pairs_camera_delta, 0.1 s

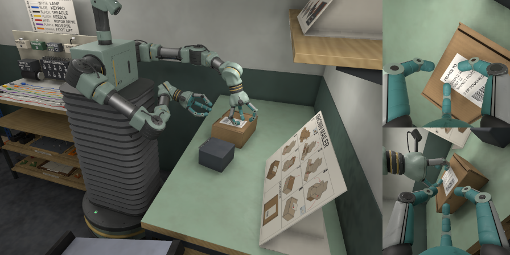R 82 -91 1213, 89 42 -20, -22 76 61, 39, tips 0 -28 147, 23 14 147, -23 14 147. L 251 -26 1166, 29 92 26, -87 37 -34, 53, tips 0 32 133, 28 -16 133, -34 -18 135. Base. Camera 645, 1 -87 -49

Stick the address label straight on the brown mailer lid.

R: position x=-19 y=+6 z=-39 rotation rx=-1.0 ry=+1.0 rz=+0.2 grip=+48 thumb thumb_x=+0 thumb_y=-26 thumb_z=+0 index index_x=+24 index_y=+14 index_z=+0 middle middle_x=-24 middle_y=+14 middle_z=+0 | L: position x=-25 y=-9 z=+7 rotation rx=+0.2 ry=-1.0 rz=-0.8 grip=+1 thumb thumb_x=+0 thumb_y=+0 thumb_z=+0 index index_x=+0 index_y=+0 index_z=+0 middle middle_x=+1 middle_y=+0 middle_z=-1 | base forward=+0 left=+0 turn_left=+0.0
